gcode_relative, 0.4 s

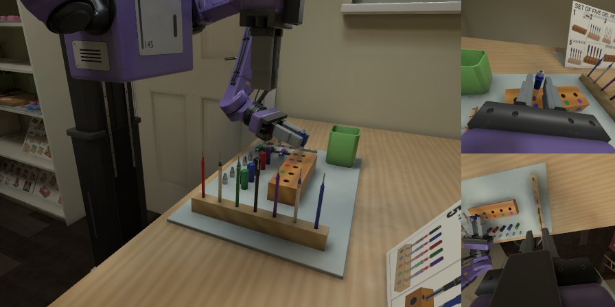R 499 -262 272, 0 0 -100, -3 -100 0, 20. L 525 -21 105, 92 -29 -25, -30 -95 1, 23. Base. Camera 630 -701 333, -36 86 -37, 92 39 2

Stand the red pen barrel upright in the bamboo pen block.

T2 G91 G1 X-16.5 Y5.1 Z8.9
